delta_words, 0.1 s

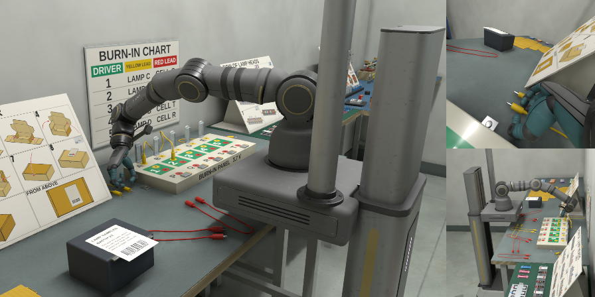R -252 488 1097, 41 89 -21, -53 5 -85, 12, tips 14 22 90, 15 57 91, 5 37 62. Base. Camera 499, 1 32 95, 100 -2 0

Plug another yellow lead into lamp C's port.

R down 10 tipaway 0 open 1t500499500i500500500m500500500 B500500500
